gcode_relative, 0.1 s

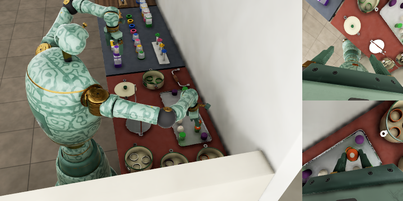R 551 -471 886, 24 -25 -94, -73 -68 -1, 38. L 403 86 1166, 0 0 -100, 0 -100 0, 110. Base. Camera -378 -1070 2134, 48 51 -71, 74 -67 2

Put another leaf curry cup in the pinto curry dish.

T1 G91 G1 X-7.2 Y-21.1 Z-0.8 A0.3 B0.2 C0.3 S36.4
